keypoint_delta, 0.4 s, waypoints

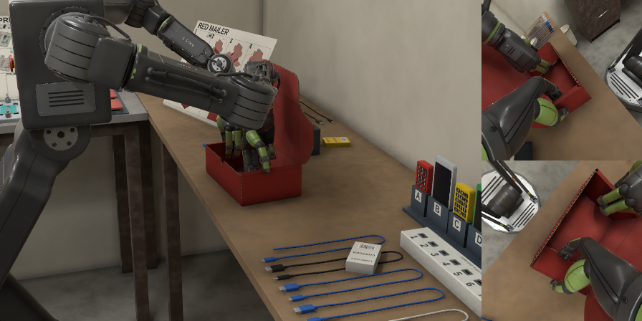R 42 608 1544, 23 74 -63, -26 67 69, 52, tips 15 12 125, 24 79 126, 6 78 125, -10 40 66, -22 39 59. L -34 628 1732, -1 100 1, -33 -1 94, 3, tips 15 -37 123, 21 -56 123, 5 -55 121, -10 -43 56, -22 -42 51. Base. Camera 1471, 0 35 94, 100 1 0

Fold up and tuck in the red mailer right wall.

R497506508501496501504491490t500505499i500497499m500497499r500500499l500500500 L500505501501500494498500503t502466482i499514494m500516491r500500500l500500501 B500500500
